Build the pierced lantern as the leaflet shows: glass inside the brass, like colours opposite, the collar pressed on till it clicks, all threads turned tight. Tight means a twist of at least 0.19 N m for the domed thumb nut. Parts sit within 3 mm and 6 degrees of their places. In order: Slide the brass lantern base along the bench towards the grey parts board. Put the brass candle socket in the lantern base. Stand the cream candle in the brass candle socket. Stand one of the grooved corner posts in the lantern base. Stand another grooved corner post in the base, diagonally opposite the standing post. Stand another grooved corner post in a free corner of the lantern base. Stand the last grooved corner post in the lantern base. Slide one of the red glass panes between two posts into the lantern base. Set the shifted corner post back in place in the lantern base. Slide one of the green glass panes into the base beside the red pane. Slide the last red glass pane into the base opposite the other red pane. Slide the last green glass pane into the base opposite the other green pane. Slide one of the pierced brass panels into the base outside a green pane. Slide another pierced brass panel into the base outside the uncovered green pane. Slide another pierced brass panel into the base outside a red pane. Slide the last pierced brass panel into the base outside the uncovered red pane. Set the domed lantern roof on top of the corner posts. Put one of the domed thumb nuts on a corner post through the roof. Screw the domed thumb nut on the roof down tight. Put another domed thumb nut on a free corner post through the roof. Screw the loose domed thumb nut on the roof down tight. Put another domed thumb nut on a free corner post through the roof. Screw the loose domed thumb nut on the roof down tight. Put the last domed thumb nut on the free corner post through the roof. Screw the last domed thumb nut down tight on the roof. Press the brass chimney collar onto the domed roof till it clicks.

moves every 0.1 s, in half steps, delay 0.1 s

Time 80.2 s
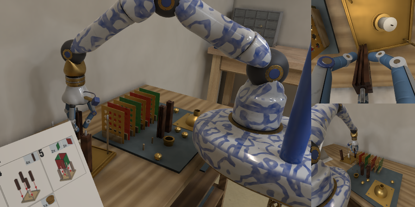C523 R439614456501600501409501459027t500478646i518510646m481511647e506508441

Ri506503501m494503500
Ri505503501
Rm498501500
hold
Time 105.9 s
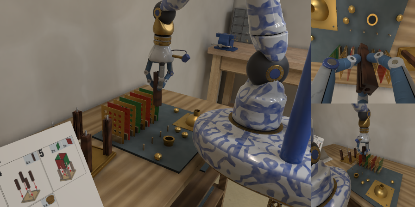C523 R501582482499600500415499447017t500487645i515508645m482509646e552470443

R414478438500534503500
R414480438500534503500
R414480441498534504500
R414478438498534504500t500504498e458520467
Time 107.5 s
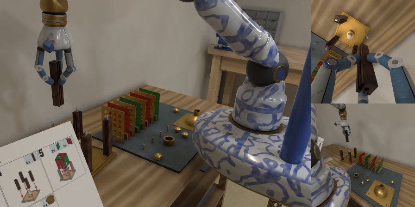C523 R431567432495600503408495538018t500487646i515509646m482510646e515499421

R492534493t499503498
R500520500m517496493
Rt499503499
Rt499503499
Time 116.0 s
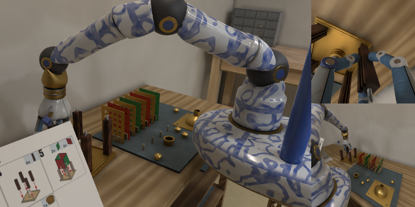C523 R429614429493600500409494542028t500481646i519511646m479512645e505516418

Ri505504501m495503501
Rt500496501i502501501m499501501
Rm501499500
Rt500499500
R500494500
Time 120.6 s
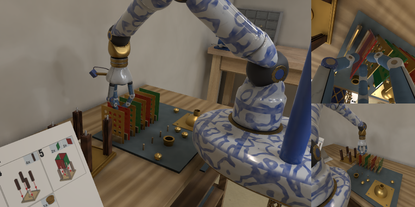C523 R470603480500600500552500585018t500483647i515508647m486508646e514498427

R502500499t500503500i498499500m502499500
Rt500505500i496498500m504498500
Rt500505500i496498500
Rt500505500i496497500m504497500
Rt500505500i495497500m504497500
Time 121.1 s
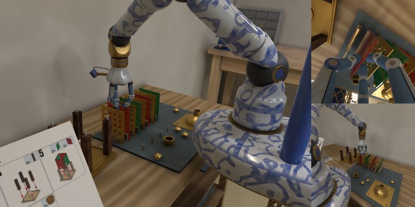C523 R470603480500600500552500585009t500488647i511507647m489507646e514498427

Rt500501500i495497500m504497500
Ri495497500m499500500
Rt500506497i494496496m505496497
Rt500516492i484490488m516490489
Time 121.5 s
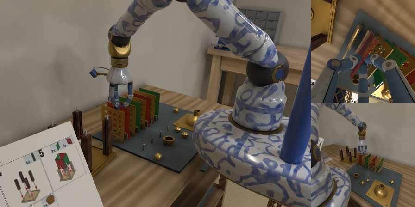C523 R470603480500600500552500585005t500489647i507505648m491506647e514498427

Rt500523486i476485479m525485480
Rt500524484i475484478m526484478
Rt500523485i476484479m525484479
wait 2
R500480500
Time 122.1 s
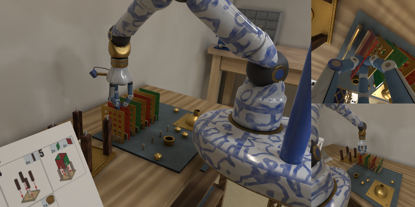C523 R470603480500600500552500585000t500492646i505504645m494505645e514498427

R500460500e511488491
R500438500
R500422500
R500406500
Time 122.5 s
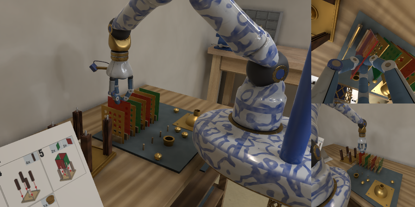C523 R470594479500600500552500585000t500492646i505505645m494505645e519493426

R496400498i476484478
R486402486499498496500
R472408471497496493500
R455428451494492489500
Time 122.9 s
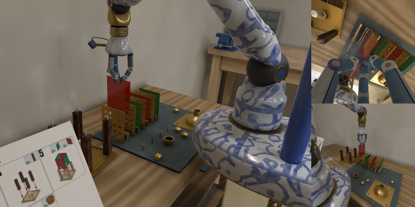C523 R469575478501600500552500586000t500492646i505504645m494504645e524488425

R443450438493488488500e469530497
R432470429492488486500
R430484426490488485500
R438494432492488486500
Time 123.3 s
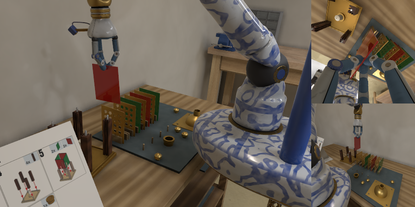C523 R456563464511599495544499590000t500492646i505504645m494504645e517495425

R448500445491490489500
R468514464493494495500
R487526487
R499520498
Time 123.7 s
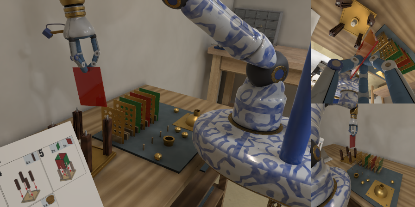C523 R447564454518598492539500592000t500492646i505504645m494504645e511503427

hold
hold
hold
R500500500500498500500
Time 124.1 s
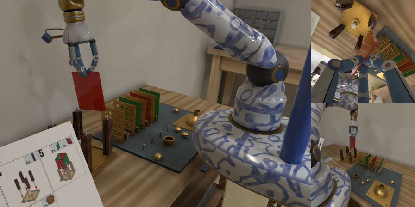C523 R447566454518598491539501592000t500492646i505505645m494504645e511503427

R499502498
R497504497502496499500
R497506497
R499508498
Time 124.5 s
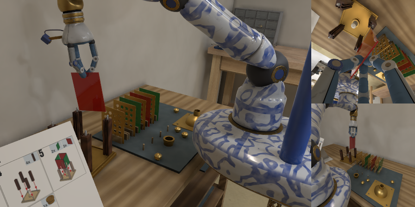C523 R447567453518598493537500593000t500492646i505505645m494504645e510503427

R500508500500498500500
R500510500
R500510500
R500498500i476484479
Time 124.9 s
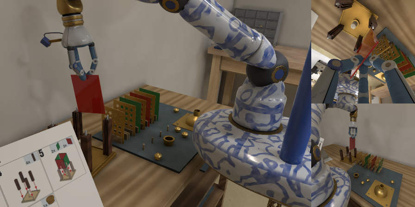C523 R447568453518598493536500593000t500492646i504505645m494504645e510504427

hold
hold
hold
hold
hold
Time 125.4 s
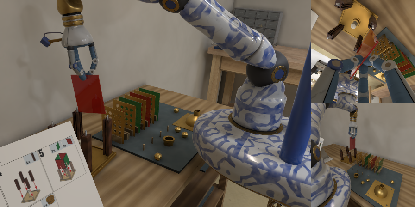C523 R447568453518598493536500593000t500492646i504505645m494504645e510504427

R500490500
R501484502
R503488500
hold
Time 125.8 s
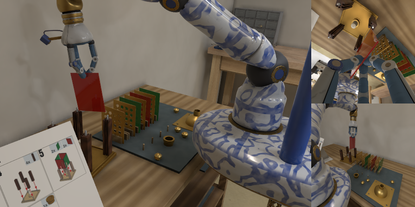C523 R447566453518598493536500593000t500492646i504505645m494504645e510503427

R500498500
hold
hold
R502500499499500498500
